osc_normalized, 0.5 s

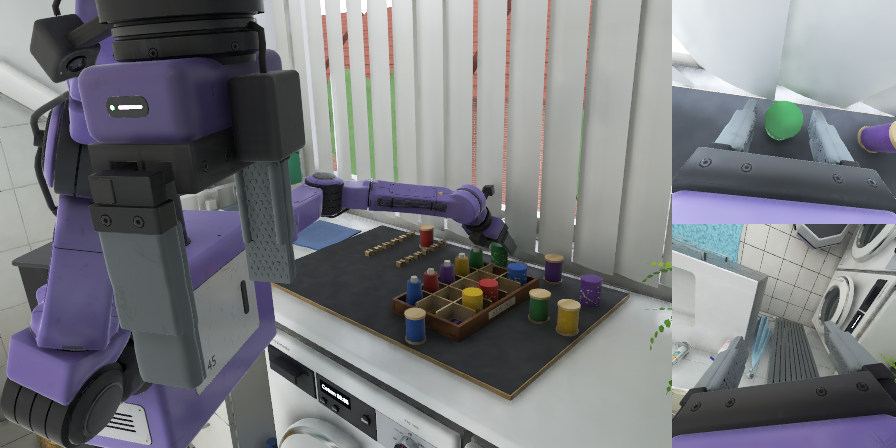R 403 -409 494, 0 0 -100, 0 100 0, 94. L 497 747 69, 36 59 -72, 85 -52 0, 64. Base. Camera 546 -631 622, -32 89 -33, 95 31 -7

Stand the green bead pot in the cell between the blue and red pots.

[0.000, 0.000, 0.000, 0.000, 0.000, 0.000, -1.00, 0.001, -0.009, 0.123, 0.000, 0.000, 0.000, 0.33, 0.000, 0.000, 0.000]
